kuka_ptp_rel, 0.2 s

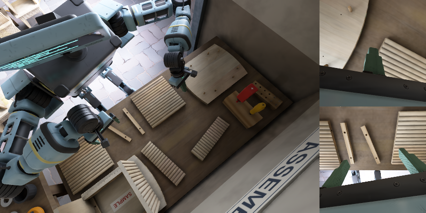R joints 142 42 -86 123 -69 96 -98, 402 -157 201, 0 0 -100, 0 -100 0, 110. L joints 133 61 -102 125 70 -74 70, 511 263 79, 40 -1 -92, 2 -100 2, 0. Torso joints 304. Base. Camera 692 -84 880, -26 22 -94, 76 65 -6

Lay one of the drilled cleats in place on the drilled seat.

R: PTP_REL {A1 -0.01, A2 -0.13, A3 -0.03, A4 -0.11, A5 -0.02, A6 0.01, A7 0.00}
L: PTP_REL {A1 -0.04, A2 0.05, A3 -0.02, A4 -0.09, A5 0.01, A6 0.09, A7 -0.11}
SET_base({forward -15.9, left -13.6, turn_left -0.11})
